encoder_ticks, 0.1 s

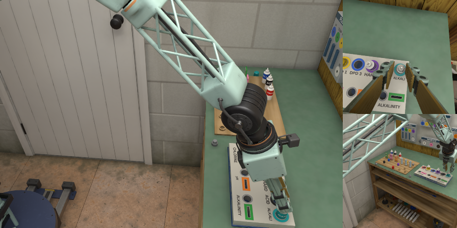R joints 8 63 73 10 19 -17, 1130 -132 98, 44 0 -90, 0 -100 0, 34. Torso joints 221. Camera 887 -667 821, -9 76 -64, 99 11 0
2138,2763,2874,2167,2266,1851,34,221

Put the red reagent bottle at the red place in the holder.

2119,2739,2876,2132,2289,1902,34,221
